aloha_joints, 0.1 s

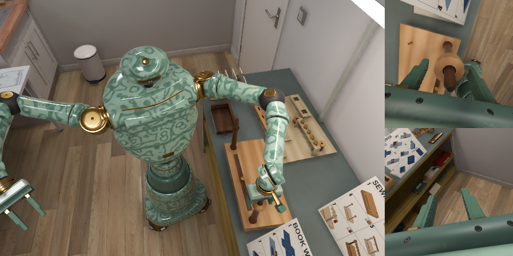R joints 64 126 -58 115 -43 49 -64, 364 -495 393, 77 36 -53, 42 -91 0, 46. L joints -66 147 65 77 -99 93 -3, 564 227 235, 3 -3 -100, -25 -97 2, 72. Torso joints 376. Base. Camera 821 -115 1173, -58 21 -79, 40 92 -4
[-1.152, 2.561, 1.141, 1.347, -1.727, 1.623, -0.060, 0.65, 1.114, 2.203, -1.007, 2.001, -0.745, 0.860, -1.118, 0.42, 0.376, 0.000, 0.000, 0.000]

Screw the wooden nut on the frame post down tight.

[-1.148, 2.547, 1.136, 1.359, -1.728, 1.621, -0.054, 0.65, 1.115, 2.203, -1.008, 2.002, -0.745, 0.860, -1.119, 0.42, 0.376, 0.000, 0.000, -0.007]
